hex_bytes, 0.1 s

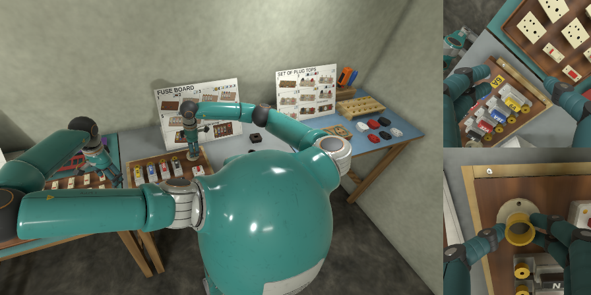R -89 784 719, 3 100 -2, 37 -3 -93, 24, tips 0 -20 145, 12 22 146, -12 21 146. L -364 684 481, -1 100 1, -88 -1 47, 61, tips 0 40 145, 12 -39 146, -12 -38 146. Base. Camera 856, 4 72 69, 100 -6 0

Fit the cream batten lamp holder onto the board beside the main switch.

7FD80A818800800800EDF80080080080080080080080080080080080080080080081F800800800800800800800800800800800800
